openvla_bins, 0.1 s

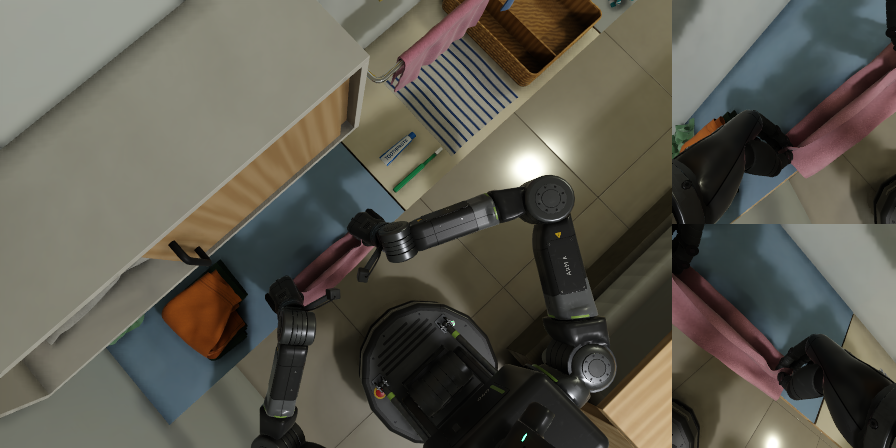R 77 38 1138, 17 26 95, -75 -59 30, 0, tips 15 48 121, 21 59 126, 3 54 124, -12 50 122, -28 52 110. L -102 184 1120, 13 31 94, 56 76 -33, 0, tips 16 -42 123, 22 -54 126, 4 -52 124, -12 -48 122, -28 -50 110. Base. Camera 1179, 0 -12 -99

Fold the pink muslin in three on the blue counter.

127 128 131 128 129 128 0 128 128 128 128 128 128 128 128 128 128 128 128 128 128 128 127 128 131 127 128 128 0 128 128 128 128 128 128 128 128 128 128 128 128 128 128 128 128 128 128
